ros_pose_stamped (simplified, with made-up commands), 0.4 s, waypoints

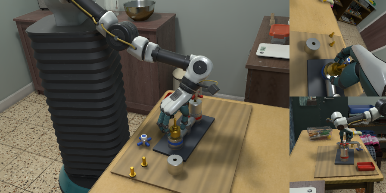R 455 -456 91, 0 0 -100, -85 -52 0, 42, tips 15 18 124, 24 75 126, 6 75 126, -10 40 66, -22 39 59. Base. Camera 512 -1253 682, -16 85 -50, 99 15 -7
pose: {position: {x: 0.4546, y: -0.4557, z: 0.0907}, orientation: {x: 0.873, y: -0.488, z: 0.000, w: 0.001}}
gripper: {position: 0.0421}
thumb: {thumb_x: 0.0149, thumb_y: 0.0183, thumb_z: 0.1245}
index: {index_x: 0.0239, index_y: 0.0753, index_z: 0.1256}
middle: {middle_x: 0.0064, middle_y: 0.0754, middle_z: 0.1256}
ring: {ring_x: -0.0101, ring_y: 0.0402, ring_z: 0.0659}
little: {little_x: -0.0216, little_y: 0.0392, little_z: 0.0593}
base: {forward: 0.0000, left: 0.0000, turn_left: 0.000}

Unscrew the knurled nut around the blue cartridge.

pose: {position: {x: 0.4552, y: -0.4553, z: 0.0903}, orientation: {x: 0.874, y: -0.486, z: 0.000, w: 0.001}}
gripper: {position: 0.0178}
thumb: {thumb_x: 0.0149, thumb_y: 0.0233, thumb_z: 0.1245}
index: {index_x: 0.0239, index_y: 0.0693, index_z: 0.1256}
middle: {middle_x: 0.0064, middle_y: 0.0683, middle_z: 0.1258}
ring: {ring_x: -0.0101, ring_y: 0.0401, ring_z: 0.0656}
little: {little_x: -0.0213, little_y: 0.0393, little_z: 0.0592}
base: {forward: 0.0000, left: -0.0002, turn_left: 0.000}
